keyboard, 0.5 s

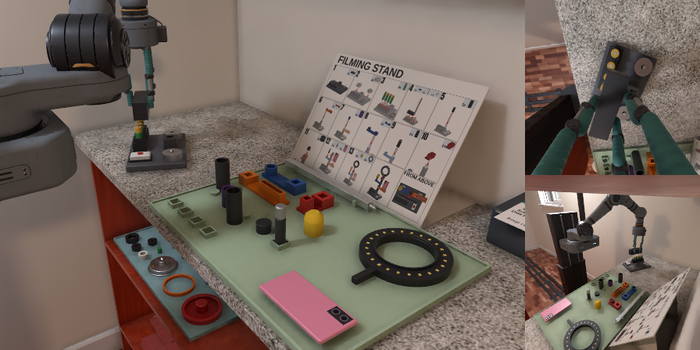R -306 348 1193, 0 100 -1, 34 1 94, 50. Camera 1386, 0 43 90, 100 1 0

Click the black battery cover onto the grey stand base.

> a20 f27 w38 e1 x8
